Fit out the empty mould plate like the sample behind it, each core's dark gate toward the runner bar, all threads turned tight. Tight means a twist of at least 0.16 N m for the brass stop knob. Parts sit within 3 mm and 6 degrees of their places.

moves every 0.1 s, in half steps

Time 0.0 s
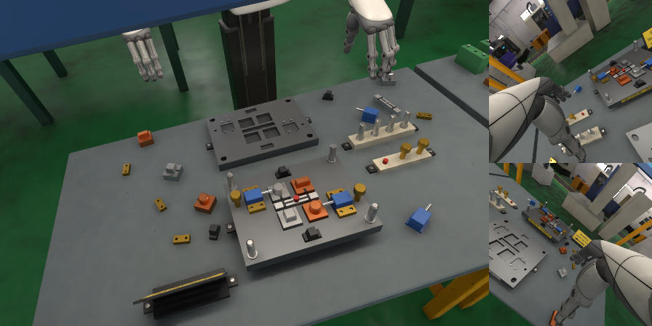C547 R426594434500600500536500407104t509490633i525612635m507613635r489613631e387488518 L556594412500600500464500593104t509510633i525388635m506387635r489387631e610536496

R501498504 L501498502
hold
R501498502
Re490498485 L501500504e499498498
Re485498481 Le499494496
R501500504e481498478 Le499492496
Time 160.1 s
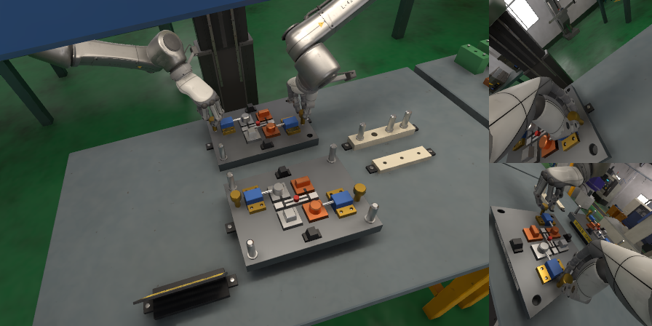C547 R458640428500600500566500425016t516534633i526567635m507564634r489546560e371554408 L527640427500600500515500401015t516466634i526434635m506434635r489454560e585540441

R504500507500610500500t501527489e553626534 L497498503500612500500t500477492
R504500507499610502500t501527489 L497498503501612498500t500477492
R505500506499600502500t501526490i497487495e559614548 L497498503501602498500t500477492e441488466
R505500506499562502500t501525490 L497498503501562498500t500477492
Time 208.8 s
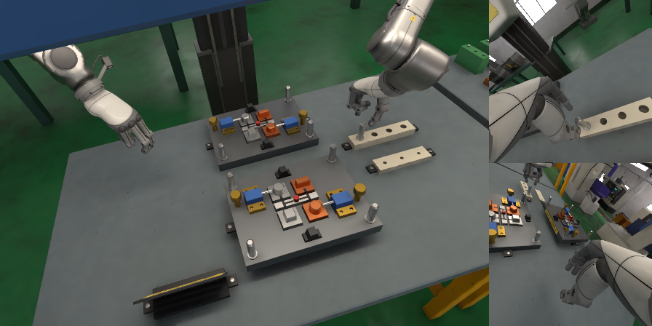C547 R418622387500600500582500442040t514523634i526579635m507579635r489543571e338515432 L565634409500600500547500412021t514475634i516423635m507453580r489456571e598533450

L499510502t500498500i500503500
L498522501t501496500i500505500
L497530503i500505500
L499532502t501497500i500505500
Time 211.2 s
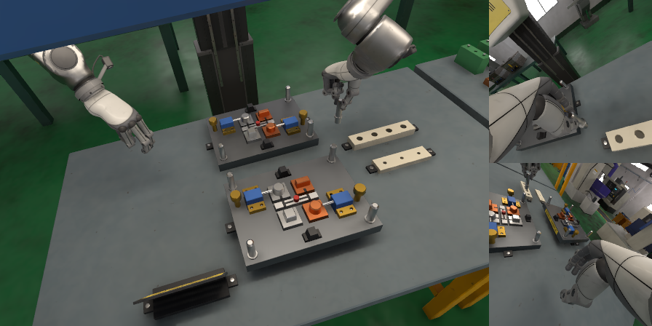C547 R418621387500600500582500442040t514523634i526579635m507579635r489543571e338515432 L546623415501600500547499412002t516463634i518438635m507452568r489455561e597525449

L401458534501500502500t503468486r500498499e474480476
L398474535t503468486e470492473
L396488534t503468486e461504468
L394500534501500502500t503468486e451512461
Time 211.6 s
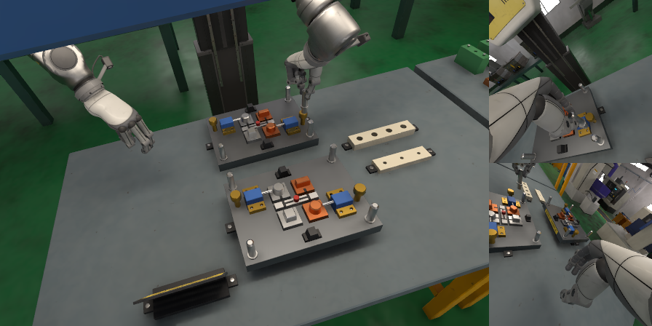C547 R418621387500600500582500442040t514523634i526579635m507579635r489543571e338515432 L523618421500600500547500412002t516463634i518438635m507451568r489453560e591522443

L394506534t503468486e443516459
L394510536t503468486e442524462
L394508534t503468486e440526464
L394512536t503468486e428522460
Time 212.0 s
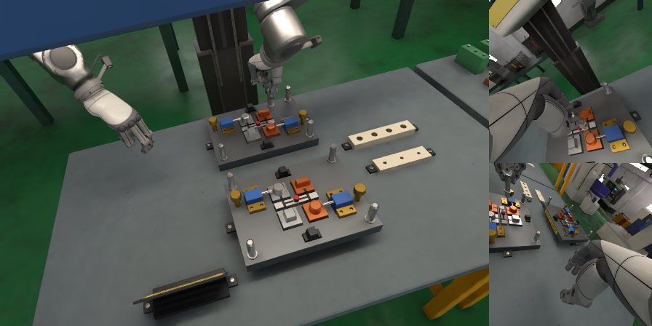C547 R418622387500600500582500442040t514523634i526579635m507579635r489543571e338514432 L500621428500600501547501412002t516463634i518438635m507451568r489453560e578525434

L396514536t503468486e427526464
L394510534501500502500t503468486e424524468
L394510534t503468486e417524470
L396516534t503468486e416526474
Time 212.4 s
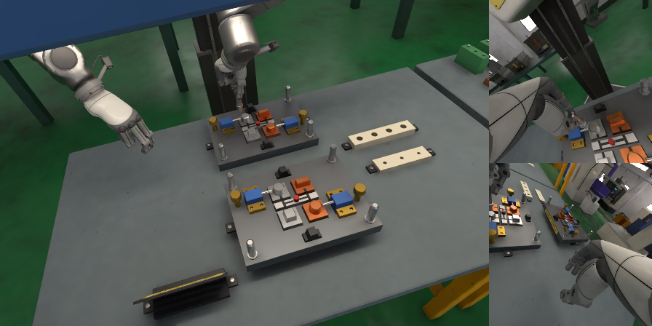C547 R418622387500600500582500442040t514523634i526579635m507579635r489543571e338515432 L476624435500600502547502412002t516463634i518438635m507451568r489453560e561530427

L399520533t503468486e414530479
L408530530t503468486e418538487
L422538525t503468486e427542493
L444532519t503468486e444538498
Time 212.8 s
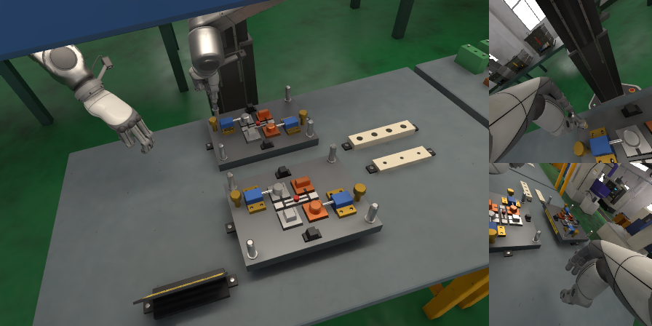C547 R418622387500600500582500442040t514523634i526579635m507579635r489543571e338515432 L458631441500600502547502411002t516463634i518438635m507451568r489453560e543537423

L467520513t503468486e466524501
L486510506t503468486e483514501
L497502503t503468486e496506501
Lt503468486
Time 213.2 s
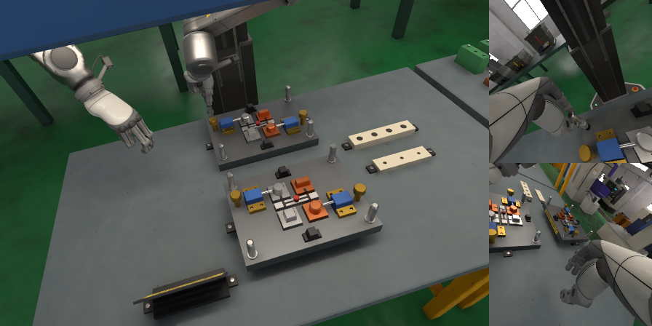C547 R418622387500600500582500442040t514523634i526579635m507579635r489543571e338515431 L454633442499600502547502412002t516463634i518438635m507451568r489453560e539540423

Lt503468486
Lt503468486
L499502502498500499500t503468486
L499506502497500497500t503468486
L499510502t503468486
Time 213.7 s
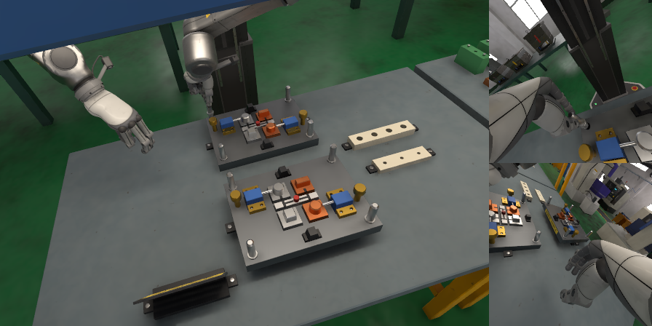C547 R418622387500600500582500442040t514523634i526579635m507579635r489543571e338515432 L454634442500600501547500412002t516463634i518438635m507451568r489453560e538540423

L501510502t503468486
L501510502t503468486
L502508501t503468486
L501504502t503468486
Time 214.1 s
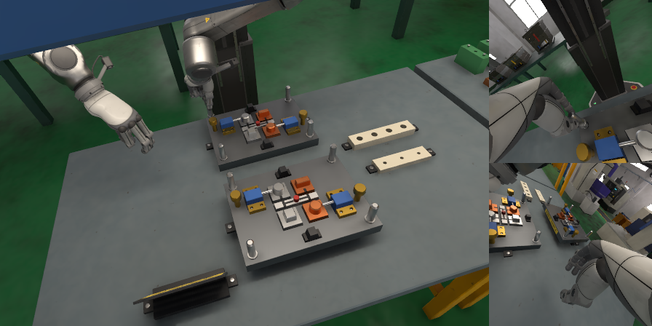C547 R418622387500600500582500442040t514523634i526579635m507579635r489543571e338515432 L454636442501600500547500412002t516463634i518438635m507451568r489453560e537542423

L501500502t503468486
Lt503468486i506532483
Lt503468486
L501500502t503468486
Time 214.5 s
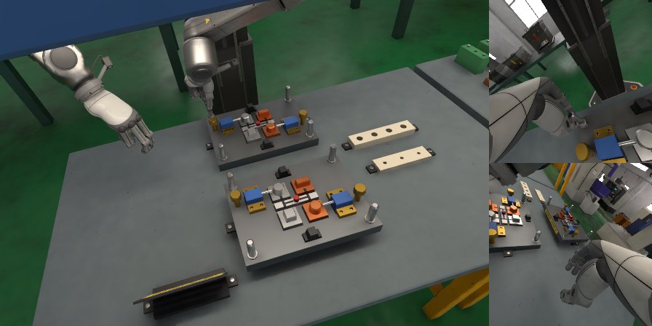C547 R418622387500600500582500442040t514523634i526579635m507579635r489543571e338515432 L454637442501600500547500412002t516463634i518438635m507451568r489453560e537542424

L501510502t503468486
L503518503t503468486
L503520503t503468486
L501516502t503468486
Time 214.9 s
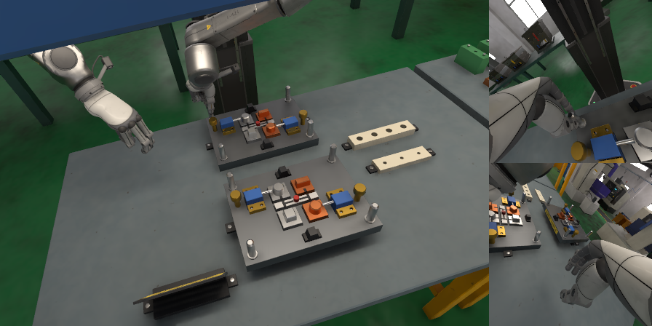C547 R418622387500600500582500442040t514523634i526579635m507579635r489543571e338515432 L454641442501600500547500412002t516463634i518438635m507451568r489453560e537545424

Lt503468486
Lt503468486
Lt503468486
Lt503468486
Lt502475490i504525489
Lt500491497i501509497
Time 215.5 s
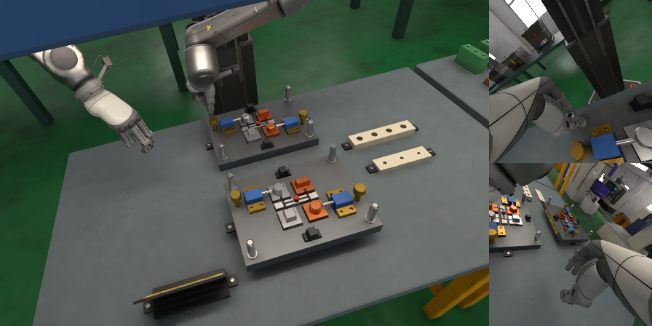C547 R418622387500600500582500442040t514523634i526579635m507579635r489543571e338515431 L454641442501600500547500412002t516463634i518438635m507451568r489453560e537545424

Lt500501500i499500500
L501500502i499499500
L501496502
L501482502t500500499i500499500e499482496
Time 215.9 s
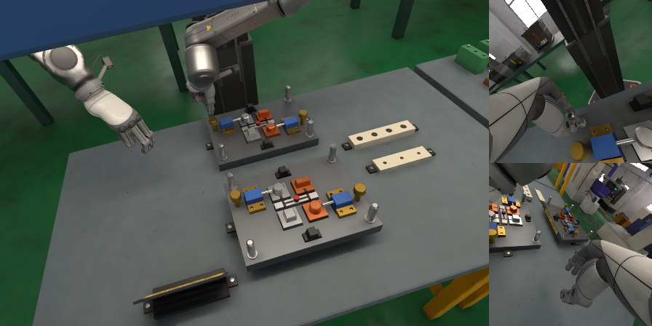C547 R418622387500600500582500442040t514523634i526579635m507579635r489543571e338515431 L454640442501600500547500412006t516466634i517436636m507451568r489453560e537545424

L503466503t500502499i500498499
L512454503500496500500t499505500i499494499m500501503r500501503
L526450505500492500500t499504500m500502505r500503506
L553460505500482500500t500502501m500501508r500503507
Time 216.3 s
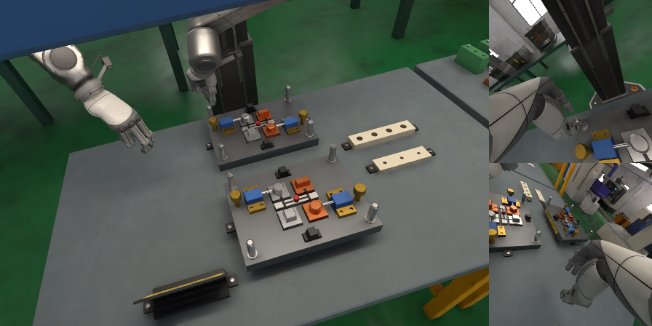C547 R418622387501600500582500442040t514523634i526579635m507579635r489543571e338515432 L458631442501600500551500414012t515469634i517430635m507453572r489455564e541537423

L577476506500474500500i500499501m500500504r500502507e587460509
L598486508500466500500m500500502r500501505e601462519
L608488508500462500500i500501500m500500502e612464530
L610488509500462500500r500500502e617462540
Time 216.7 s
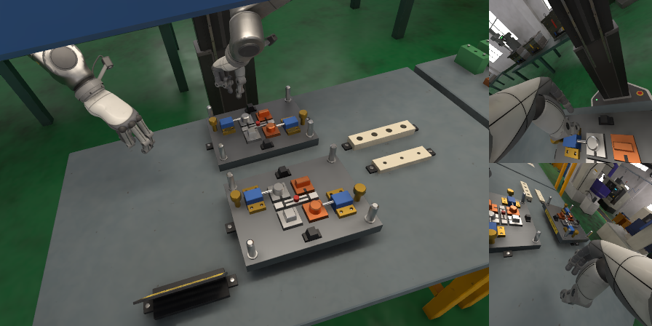C547 R418622387500600500582500442040t514523634i526579635m507579635r489543571e338515432 L479628443501600500571499430011t515469634i517430635m507453576r489457570e563528427

L610490509500462500500m500500502e613464549
L608490507500462500500m500500502e608466558
L608490507500462500500m500500502e605468568
L610490509500464500500m500500502
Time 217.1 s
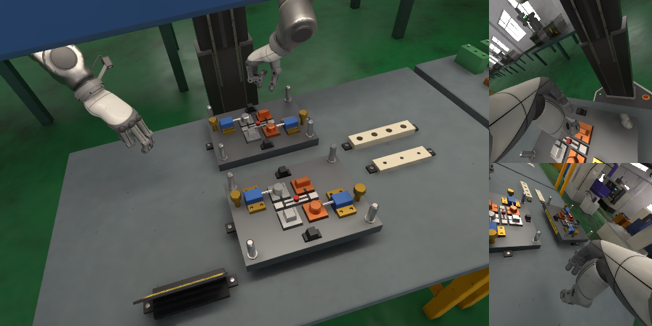C547 R418621387500600500582500442040t514523634i526579635m507579635r489543571e338515432 L500626444500600500587500451011t515469634i517430635m507453578r489457571e587520440

L610490509500464500500m500500502
L610490509500462500500
L610490509500462500500e578470598
L608488508500462500500
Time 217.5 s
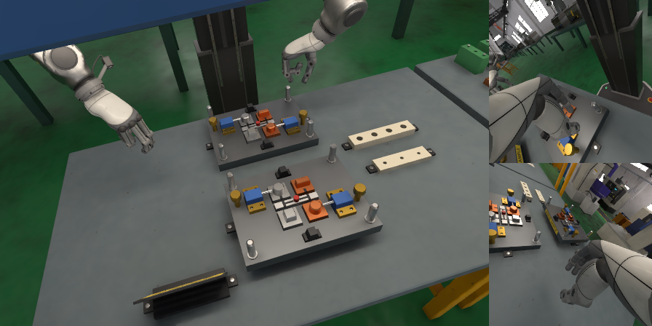C547 R418621387500600500582500442040t514523634i526579635m507579635r489543571e338515432 L524624445499600500597501477011t515469634i517430635m507454579r489457571e608514462

L607488506500462500500
L602490507501464498500
L591492508501468498500
L567494505501476498500e521482558
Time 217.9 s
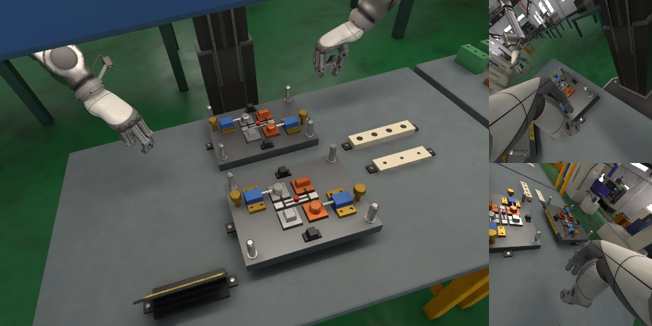C547 R418621387500600500582500442040t514523634i526579635m507579635r489543571e338515432 L546621447499600499600501504011t515469634i517430635m507454579r489457571e619509485

L543494502501486498500e509486532
L521496500501494498500
hold
hold
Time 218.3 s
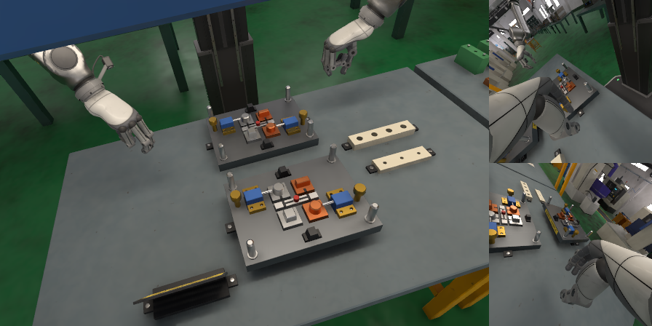C547 R418622387500600500582500442040t514523634i526579635m507579635r489543571e338515432 L552621447500600500599500511011t515469634i517430635m507454579r489457571e621507489

hold
hold
hold
L499500504
L497500503
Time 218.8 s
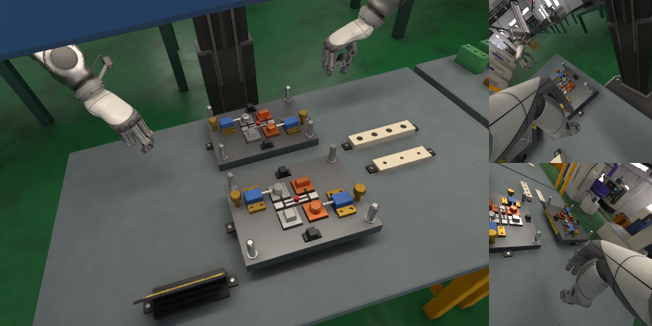C547 R418621387500600500582500442040t514523634i526579635m507579635r489543571e338515432 L552621447500600500599500511011t515469634i517430635m507454579r489457571e621507489

hold
hold
hold
hold
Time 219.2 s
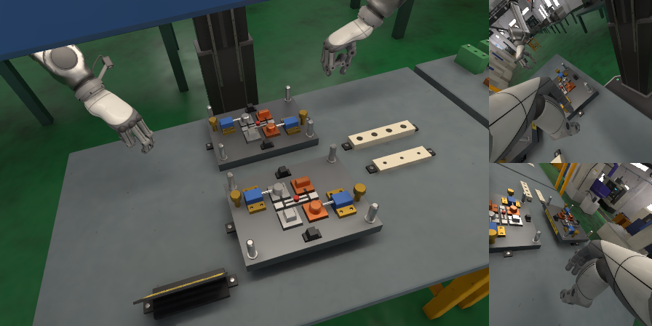C547 R418621387500600500582500442040t514523634i526579635m507579635r489543571e338515432 L552621447500600500599500511011t515469634i517430635m507454579r489457571e620507489

hold
hold
hold
hold
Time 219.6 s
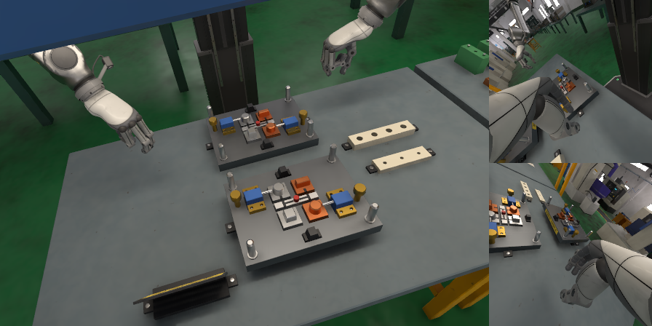C547 R418621387500600500582500442040t514523634i526579635m507579635r489543571e338515432 L552621447500600500599500511011t515469634i517430635m507454579r489457571e620507489

done
